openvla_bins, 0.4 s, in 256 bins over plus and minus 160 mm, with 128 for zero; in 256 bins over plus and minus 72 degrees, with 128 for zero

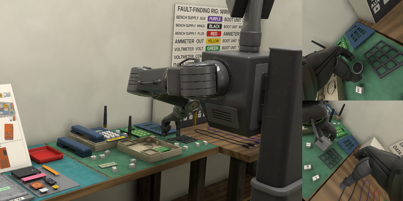R 226 57 1745, -5 98 21, -80 -16 57, 81, tips 13 -10 103, 18 89 104, 3 90 105, -11 90 102, -24 88 86. L 87 149 1703, -4 98 21, 70 18 -70, 52, tips 13 -7 104, 20 -71 105, 5 -72 105, -8 -34 55, -18 -33 50. Base. Camera 526, 5 -98 -21

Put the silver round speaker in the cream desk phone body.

128 128 128 128 128 128 255 128 128 128 128 128 128 128 128 128 128 128 128 128 128 128 127 135 130 128 128 129 165 128 128 128 128 128 128 128 128 128 128 128 128 128 128 128 128 128 128
